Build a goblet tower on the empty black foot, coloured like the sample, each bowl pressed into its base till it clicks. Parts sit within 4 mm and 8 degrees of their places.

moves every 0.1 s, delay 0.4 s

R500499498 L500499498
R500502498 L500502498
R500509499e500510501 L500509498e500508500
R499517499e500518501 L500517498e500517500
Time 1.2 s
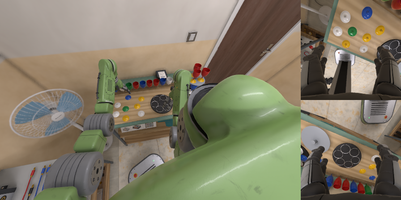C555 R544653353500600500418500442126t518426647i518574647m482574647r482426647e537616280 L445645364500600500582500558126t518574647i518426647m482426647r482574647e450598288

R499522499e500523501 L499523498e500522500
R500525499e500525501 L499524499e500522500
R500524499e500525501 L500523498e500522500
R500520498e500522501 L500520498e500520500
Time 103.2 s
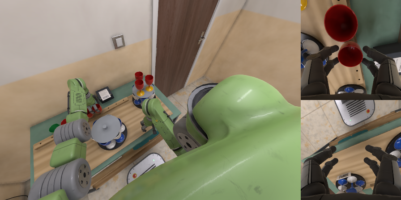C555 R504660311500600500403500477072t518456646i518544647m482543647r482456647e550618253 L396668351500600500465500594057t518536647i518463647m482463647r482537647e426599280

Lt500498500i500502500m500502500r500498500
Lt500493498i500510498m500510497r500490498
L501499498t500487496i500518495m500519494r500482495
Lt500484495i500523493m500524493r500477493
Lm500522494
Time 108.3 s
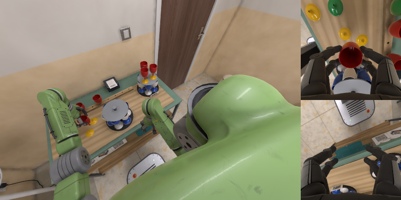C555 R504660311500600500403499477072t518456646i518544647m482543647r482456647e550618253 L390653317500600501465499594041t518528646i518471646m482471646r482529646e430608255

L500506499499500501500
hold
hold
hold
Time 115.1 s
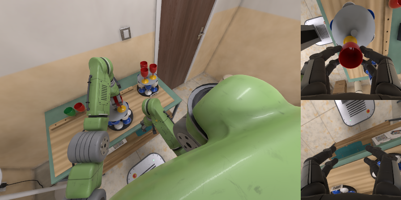C555 R503660311500600500403500477072t518456646i518544647m482543647r482456647e550618253 L450628342500600502465498594041t519528646i518471645m482471646r482528645e453588267

hold
L499502499t500494499i500510498m500511498r500490498
L500501499t500501500i500501500m500501500r500499500
Li500499500m500499500r500501500
Lt500501500i500499500m500498500r500501500
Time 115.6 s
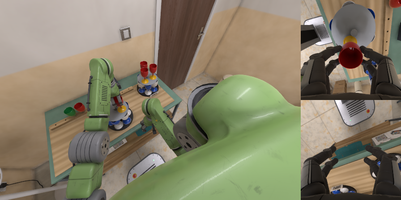C555 R503660311500600500403499477072t518456646i518544647m482543647r482456647e550618254 L450628342500600503465497594041t519528646i518471645m482471646r482528645e453589267

L499501498t500501500i500498500m500498500r500501500
L499499498t500502500i500498500m500498500r500502500
L500493499499500500500t500510500i500491500m500492500r500509500
L499485499498500500500t500516500i500485501m500487500r500515500
L494475497498500500500t500512500i500488501m500489500r500512500
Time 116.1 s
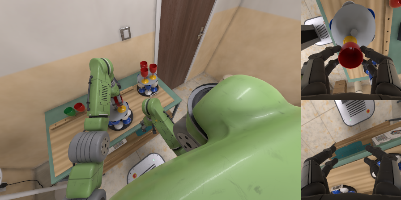C555 R503660311500600500403499477072t518456646i518544647m482543647r482456647e550618253 L450628342500600502465498594045t519530646i518469645m482468646r482531646e453589267

L487471496t500505500i500494501m500494500r500506501
L474483495500501500500m500499500
L463500494500502500500i500501500
L456512497500503500500
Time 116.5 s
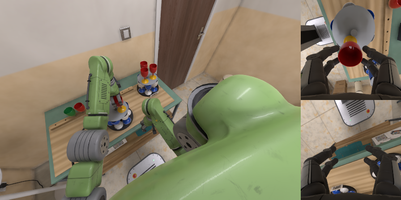C555 R503660311500600499403499477072t518456646i518544647m482543647r482456647e550618253 L450625342500600501465499594062t519539646i518461646m482461646r482538646e453586268

L454516503500503500500
L454518509500503501500
L457520513500502501500
L460526513501502500500
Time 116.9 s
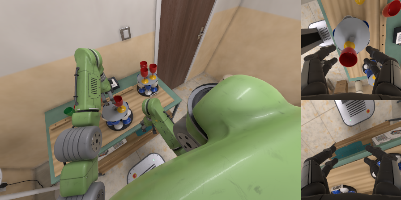C555 R503660311499600499403499477072t518456646i518544647m482543647r482456647e550618253 L439619340500600500466500594073t519544646i518455646m482456646r482544647e448580267

L464531512501502500500
L476526507
L487518503501501501500
L495508500
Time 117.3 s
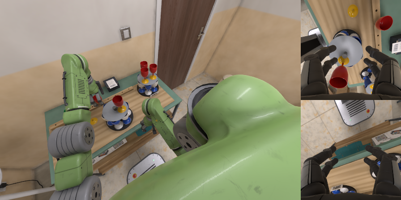C555 R503660311500600500403500477072t518456646i518544647m482543647r482456647e550618253 L417628345500600499470501596072t519544646i518456646m482456646r482544647e437584274

hold
hold
L501500499
hold
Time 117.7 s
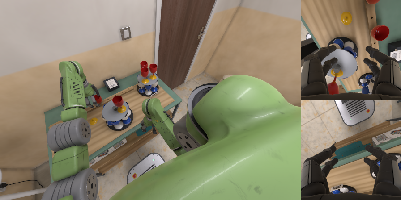C555 R504660311500600500403500477072t518456646i518544647m482543647r482456647e551618253 L408638348500600499472501596072t519544646i518456646m482456646r482544647e434587276

hold
L501499499
L501499499
hold
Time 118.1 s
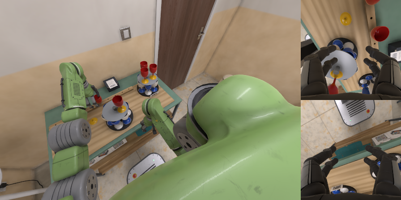C555 R503660311500600500403499477072t518456646i518544647m482543647r482456647e550618253 L408639348500600499473501596072t519544646i518456646m482456646r482544647e433588276

hold
B503500500
B513500500
B526500500
B536500500
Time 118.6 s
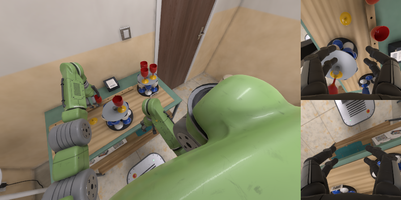C555 R504660311500600500403500477072t518456646i518544647m482543647r482456647e550618253 L408639348500600499473501596072t519544646i518456646m482456646r482544647e433588276

B540500500
B538500500
L500500500 B529500501
B515501501
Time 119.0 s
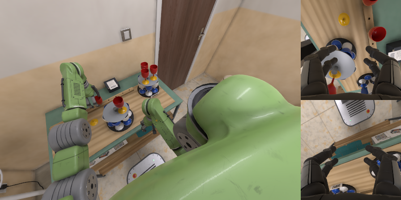C555 R503660312499600500403499477072t518456646i518544647m482543647r482456647e548618256 L407638349499600500473500596072t519544646i518456646m482456646r482544647e431588279

hold
hold
hold
hold
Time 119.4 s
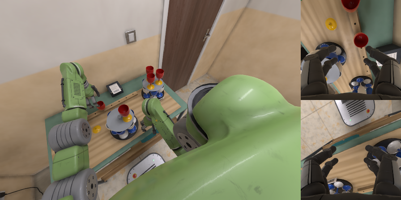C556 R504661310500600499403500477072t518456646i518544647m482543647r482456647e552618250 L409640347501600499473502596072t519544646i518456646m482456646r482544647e435588273

hold
hold
hold
hold
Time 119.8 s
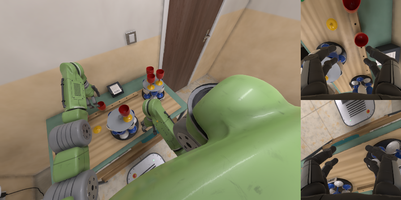C555 R504660311499600500403499477072t518456646i518544647m482543647r482456647e550618254 L408638348500600500473500596072t519544646i518456646m482456646r482544647e433588277

hold
L501498497
L498504503
L495510509501501500500
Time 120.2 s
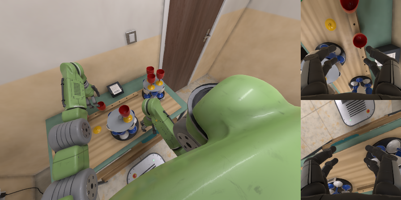C555 R504660311500600499403500477072t518456646i518544647m482543647r482456647e551618252 L408640348500600499473501596072t519544646i518456646m482456646r482544647e434588275

L490521516501503500500
L486531520500503500500
L489536515500502500500
L494536507501502501500e496503507
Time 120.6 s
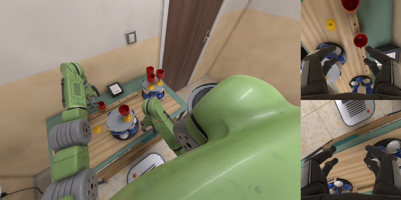C555 R503660311500600500403499477072t518456646i518544647m482543647r482456647e550618254 L407640350500600500473500596072t519544646i518456646m482456646r482544647e432588278

L498526501502501501500
L500514499
L500505499
hold
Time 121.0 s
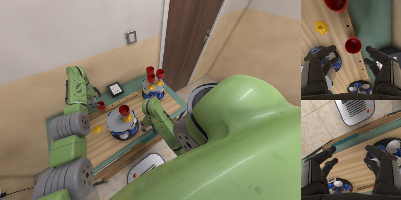C555 R504660311500600499403500477072t518456646i518544647m482543647r482456647e550618253 L403652356500600499476501597072t519544646i518456646m482456646r482544647e430588283

L500500499
hold
L500500498t500497500i500503500m500503500r500497500
L500506499t500495500i500505500m500505500r500495500
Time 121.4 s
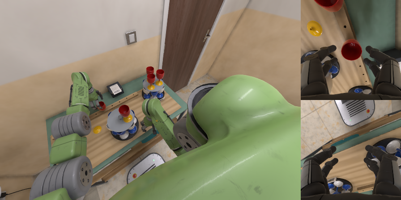C555 R504660311500600500403500477072t518456646i518544647m482543647r482456647e550618253 L403660357500600500477500597072t519544646i518456646m482456646r482544647e429590284

L499512500t500495500i500505500m500505500
L499514500t500495500i500505500m500505500r500495500
L500513499t500495500i500505500m500505500r500495500
L500510499500500500500t500495500i500505500m500505500r500495500
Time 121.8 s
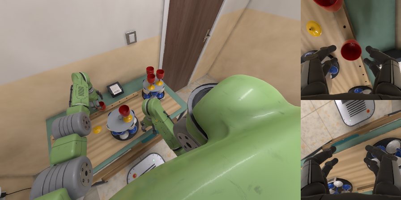C555 R504660311500600499403500477072t518456646i518544647m482543647r482456647e550618253 L403661357499600500477500597070t519543646i518457646m482457646r482543647e429590284

L500505499t500496500i500505500m500505500r500495500
L500501499t500496500i500505500m500505500r500495500
Lt500496500i500505500m500505500r500495500
Lt500496500i500505500m500505500r500495500
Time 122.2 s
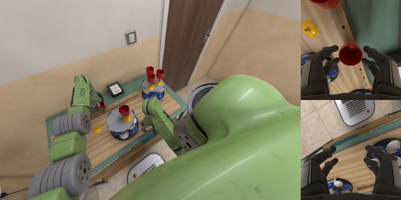C555 R504660311500600500403500477072t518456646i518544647m482543647r482456647e550618253 L402666357500600500477500597059t519537646i518462646m482462646r482538647e429591285

Lt499500500i500501500m500501500r500499499
L500498498t500495499i500509498m500509498r500490498
L500492498t500489498i500517496m500517496r500482496
L501484498t500484496i500522494m500523494r500477494
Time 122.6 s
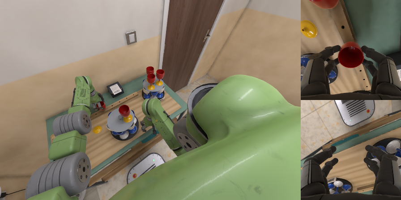C555 R504660311500600500403500477072t518456646i518544647m482543647r482456647e550618253 L402668357500600500477500597049t519532646i518467647m482467647r482533647e429591286

L501473496
L500468491
L498477479
L497490466t500488497m500519495
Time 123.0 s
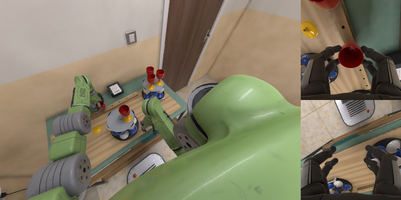C555 R504660311500600499403500477072t518456646i518544647m482543647r482456647e550618253 L402666357500600500477500597045t519530646i518469646m482469646r482531646e429591286

L496499455
L495502449
L494503447
L494504448
